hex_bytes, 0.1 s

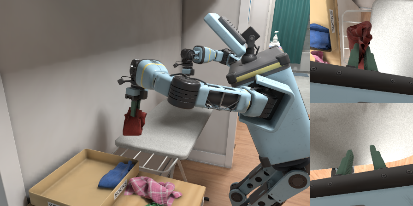R 207 434 1595, 1 100 -1, 30 0 95, 39. L -95 413 1057, -15 99 -8, 51 14 85, 12. Base. Camera 1466, 0 33 95, 100 1 0

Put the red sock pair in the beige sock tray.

800800800800800800A44800800800800800800F17800800800
